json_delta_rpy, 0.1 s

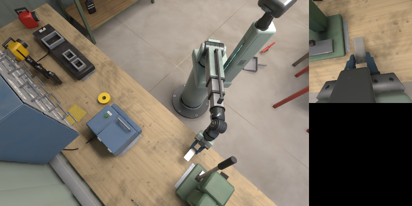R 272 733 989, 44 44 -79, 71 -71 0, 34. Camera 541 856 2008, -3 -39 -92, -100 2 3

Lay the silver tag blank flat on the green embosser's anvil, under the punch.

{"arm": {"position": {"x": -7.8, "y": 12.7, "z": -1.3}, "grip": 0.00}}
